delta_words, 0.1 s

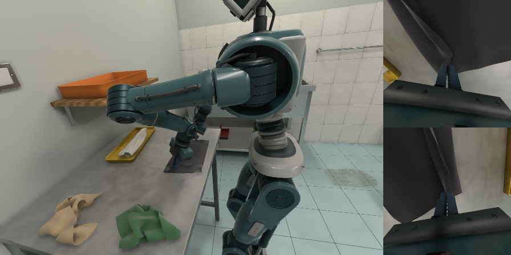R -58 489 895, -45 88 13, -85 -47 25, 4. L -122 487 661, -36 93 10, 51 29 -81, 6. Base. Camera 1330, -4 42 91, 99 10 0

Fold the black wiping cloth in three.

R right 6 up 6 near 1 tipright 1 open 28 L right 4 up 6 near 6 ccw 2 tipright 2 open 26
